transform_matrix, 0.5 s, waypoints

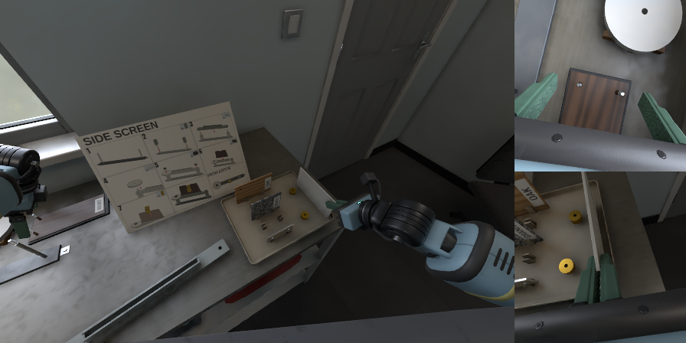R 487 -253 74, 68 30 -67, 41 -91 0, 4. L 514 639 59, -21 40 -89, 90 44 -1, 102. Base. Head -4 47. Camera 182 -6 558, 68 -5 -73, -7 -100 0
right matrix: 0.612 0.410 0.676 0.487 0.279 -0.912 0.301 -0.253 0.740 0.005 -0.673 0.074; gripper: 0.004
left matrix: -0.388 0.897 -0.210 0.514 0.801 0.441 0.403 0.639 0.455 -0.012 -0.890 0.059; gripper: 0.102
base: 0.000 0.000 0.000
head: -0.075 0.814

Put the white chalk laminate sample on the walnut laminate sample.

right matrix: 0.564 0.468 0.681 0.487 0.327 -0.883 0.336 -0.250 0.759 0.033 -0.651 0.112; gripper: 0.000
left matrix: -0.244 0.968 -0.061 0.520 0.870 0.246 0.428 0.630 0.429 0.052 -0.902 0.081
